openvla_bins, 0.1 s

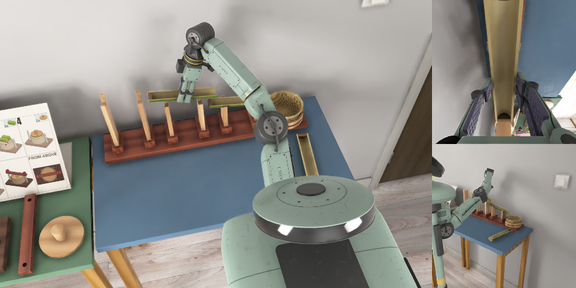R -115 -180 1541, -27 64 72, 19 77 -61, 43. Base. Camera 1341, -5 -61 -79

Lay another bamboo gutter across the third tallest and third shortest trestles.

128 131 131 128 127 129 82 128 128 128
